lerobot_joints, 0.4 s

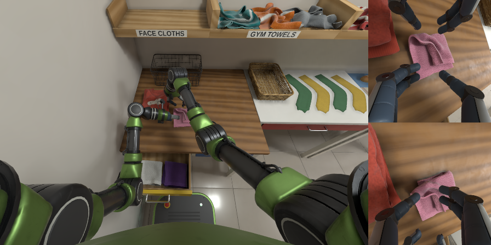R joints -24 43 63 17 -89 122, 674 33 865, 5 -30 -95, -14 -95 29, 37, tips 0 -28 146, 12 27 146, -12 26 147. L joints 1 8 103 69 -93 80, 569 60 861, 39 -49 -78, -32 -87 38, 37, tips 0 27 145, 12 -26 146, -12 -26 146. Torso joints 548. Base. Head 0 57. Camera 104 1 1540, 54 0 -84, 0 -100 0
{"right_j1.pos": -23.8, "right_j2.pos": 43.3, "right_j3.pos": 62.6, "right_j4.pos": 17.5, "right_j5.pos": -89.5, "right_j6.pos": 121.9, "right_grip.pos": 29, "right_thumb_x.pos": 0.0, "right_thumb_y.pos": -27.7, "right_thumb_z.pos": 145.6, "right_index_x.pos": 11.5, "right_index_y.pos": 26.5, "right_index_z.pos": 146.4, "right_middle_x.pos": -11.5, "right_middle_y.pos": 26.1, "right_middle_z.pos": 146.8, "left_j1.pos": 1.2, "left_j2.pos": 7.9, "left_j3.pos": 103.1, "left_j4.pos": 68.9, "left_j5.pos": -93.3, "left_j6.pos": 79.5, "left_grip.pos": 29, "left_thumb_x.pos": 0.0, "left_thumb_y.pos": 27.3, "left_thumb_z.pos": 145.3, "left_index_x.pos": 11.5, "left_index_y.pos": -26.3, "left_index_z.pos": 146.2, "left_middle_x.pos": -11.5, "left_middle_y.pos": -26.4, "left_middle_z.pos": 146.4, "t1.pos": 547.5, "forward.pos": 0.0, "left.pos": 0.0, "turn_left.pos": 0.0, "pan.pos": 0.0, "tilt.pos": 57.2}

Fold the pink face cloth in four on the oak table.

{"right_j1.pos": -23.8, "right_j2.pos": 43.7, "right_j3.pos": 63.1, "right_j4.pos": 17.5, "right_j5.pos": -90.5, "right_j6.pos": 122.3, "right_grip.pos": 29, "right_thumb_x.pos": 0.0, "right_thumb_y.pos": -27.7, "right_thumb_z.pos": 145.8, "right_index_x.pos": 11.5, "right_index_y.pos": 26.2, "right_index_z.pos": 146.3, "right_middle_x.pos": -11.5, "right_middle_y.pos": 25.7, "right_middle_z.pos": 146.7, "left_j1.pos": 1.6, "left_j2.pos": 8.0, "left_j3.pos": 104.4, "left_j4.pos": 69.2, "left_j5.pos": -94.2, "left_j6.pos": 80.7, "left_grip.pos": 29, "left_thumb_x.pos": 0.0, "left_thumb_y.pos": 27.7, "left_thumb_z.pos": 145.4, "left_index_x.pos": 11.5, "left_index_y.pos": -26.6, "left_index_z.pos": 146.1, "left_middle_x.pos": -11.5, "left_middle_y.pos": -26.6, "left_middle_z.pos": 146.4, "t1.pos": 547.5, "forward.pos": 0.1, "left.pos": 0.0, "turn_left.pos": 0.0, "pan.pos": 0.0, "tilt.pos": 57.2}
